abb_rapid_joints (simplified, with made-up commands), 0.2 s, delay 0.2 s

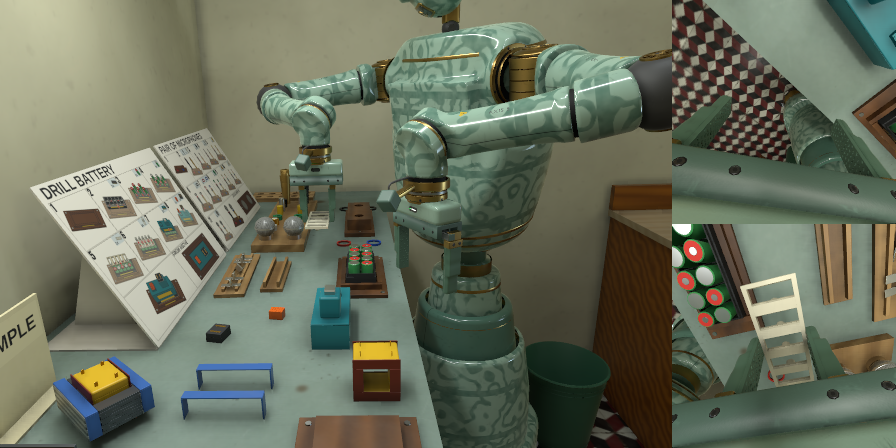R joints 91 21 -95 111 113 -104 63, 395 -41 913, 0 0 -100, 86 -50 0, 47. L joints 92 71 -100 126 107 -94 84, 379 310 900, 0 0 -100, 0 -100 0, 110. Torso joints 311. Base. Camera 828 879 1198, -44 -85 -29, -88 47 -3
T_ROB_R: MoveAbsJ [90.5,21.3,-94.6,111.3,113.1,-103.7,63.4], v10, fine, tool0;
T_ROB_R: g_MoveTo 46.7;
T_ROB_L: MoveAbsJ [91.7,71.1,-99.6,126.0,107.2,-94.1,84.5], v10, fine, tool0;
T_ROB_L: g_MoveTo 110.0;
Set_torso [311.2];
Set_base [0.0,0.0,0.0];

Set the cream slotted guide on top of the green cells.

T_ROB_R: MoveAbsJ [91.4,10.5,-96.1,106.6,113.6,-102.7,69.2], v300, fine, tool0;
T_ROB_R: g_MoveTo 36.8;
Set_base [-0.1,-0.2,0.0];
